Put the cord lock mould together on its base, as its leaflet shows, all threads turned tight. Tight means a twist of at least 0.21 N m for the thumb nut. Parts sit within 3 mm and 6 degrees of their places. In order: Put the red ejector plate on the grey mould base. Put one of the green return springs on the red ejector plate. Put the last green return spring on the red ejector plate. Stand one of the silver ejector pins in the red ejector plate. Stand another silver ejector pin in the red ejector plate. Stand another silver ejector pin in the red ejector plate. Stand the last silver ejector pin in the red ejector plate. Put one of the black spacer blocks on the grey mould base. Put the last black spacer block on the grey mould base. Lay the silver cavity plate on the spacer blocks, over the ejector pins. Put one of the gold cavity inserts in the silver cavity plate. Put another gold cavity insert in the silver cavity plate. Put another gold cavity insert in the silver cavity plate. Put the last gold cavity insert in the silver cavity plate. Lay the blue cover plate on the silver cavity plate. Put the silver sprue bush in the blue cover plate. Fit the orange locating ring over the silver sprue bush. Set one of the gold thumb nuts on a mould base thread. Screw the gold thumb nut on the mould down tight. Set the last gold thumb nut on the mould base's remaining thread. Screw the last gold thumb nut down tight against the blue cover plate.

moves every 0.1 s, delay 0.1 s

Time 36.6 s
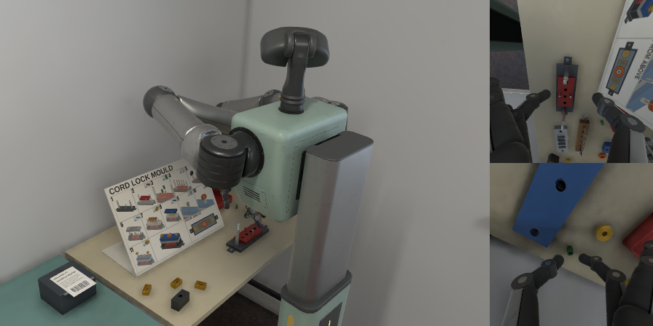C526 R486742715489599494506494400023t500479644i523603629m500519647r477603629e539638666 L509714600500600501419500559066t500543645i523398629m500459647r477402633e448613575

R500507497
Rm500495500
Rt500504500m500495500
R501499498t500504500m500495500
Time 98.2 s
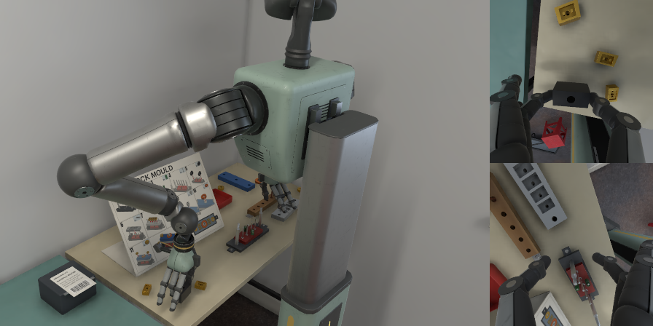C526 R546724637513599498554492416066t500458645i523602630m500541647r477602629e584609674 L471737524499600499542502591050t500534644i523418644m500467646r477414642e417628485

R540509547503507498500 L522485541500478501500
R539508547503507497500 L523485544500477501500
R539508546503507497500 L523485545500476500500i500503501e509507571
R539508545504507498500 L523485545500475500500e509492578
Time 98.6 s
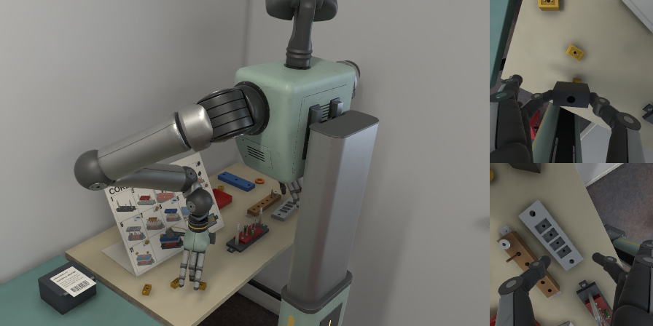C526 R564729658517599500544493410066t500458645i523602630m500541647r477602629e604606670 L481730541499600499513501599050t500534644i523419644m500467646r477414642e419636508

R541508546504507498500 L524485545500475500500e512480580
R540508546504507498500e517500492 L524485544500475500500e516473574
R539508544504507498500 L523484544500475500500e520469568
R535507539504506498500 L522484544499475500500e523471558
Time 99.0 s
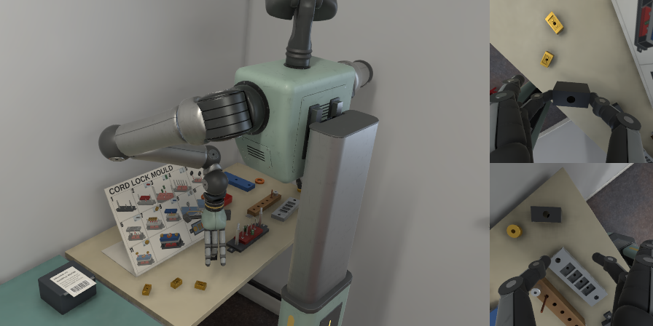C526 R582733678520598503534496406066t500457645i523602630m500541647r477602629e614605666 L491724561500600499476501597050t500534644i523422645m500467646r477414642e426629541

R525504529503504498500 L523484544500475499500e525473548
R514501517502502499500 L523485543500476499500e525480538
R506500507 L522485543500477500500e527479536
R502499501 L521486540500478500500e526483530
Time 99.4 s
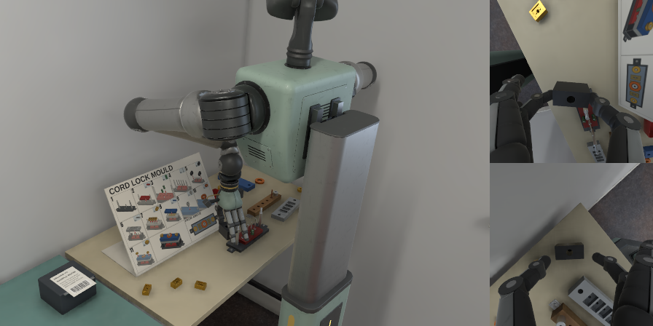C526 R595735692523597505527498404066t500457645i523602630m500541647r477602629e616605665 L503717583501600498438502579050t500534644i523422645m500467646r477414642e441616567

L518490533501481499500
L513496524501486499500
L507502513500492500500
L503507505
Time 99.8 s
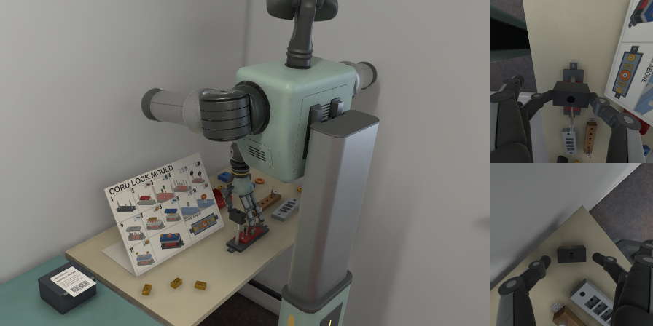C526 R595735692523597505527498404066t500457645i523602630m500541647r477602629e616605665 L510714596502600499422502562050t500534644i523422645m500467646r477414642e447614572

L501508501501499500500
L500505500
hold
L501499498500500500500
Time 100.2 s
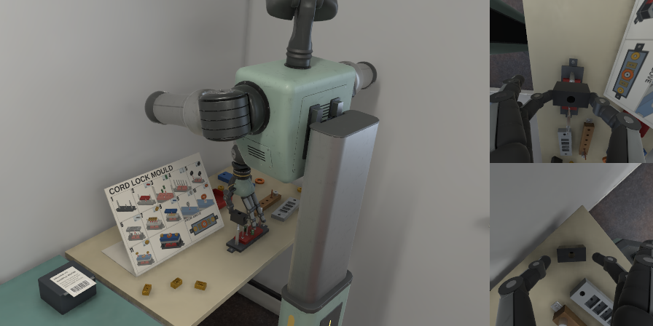C526 R595735692523597505527499404066t500457645i523602630m500541647r477602629e616605665 L511717598502600499420502559050t500534644i523422645m500467646r477414642e449616572

L501499498
hold
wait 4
R499498498 L499499498
hold
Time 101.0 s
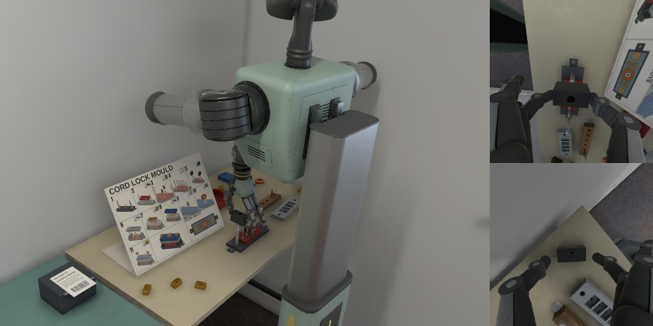C526 R595735692523597505527499404066t500457645i523602630m500541647r477602629e616605665 L511717597502600499420502559050t500534644i523422645m500467646r477413642e449617572

hold
hold
L500502499
L499507498500500499500
L499513498
